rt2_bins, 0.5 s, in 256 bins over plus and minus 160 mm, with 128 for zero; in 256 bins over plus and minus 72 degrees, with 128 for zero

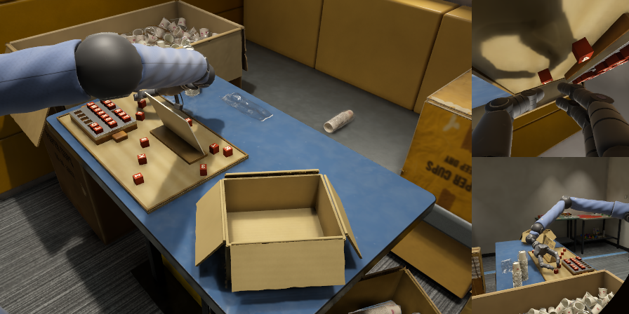R 710 -615 813, 25 86 -46, -79 45 42, 22, tips 0 -23 177, 15 22 178, -15 21 178. Base. Camera -432 -1117 1492, 77 13 -62, 16 -99 0

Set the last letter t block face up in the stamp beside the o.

0 128 131 129 100 135 128 217 128 128 128 128 128 128 128 128 128 128 128 128
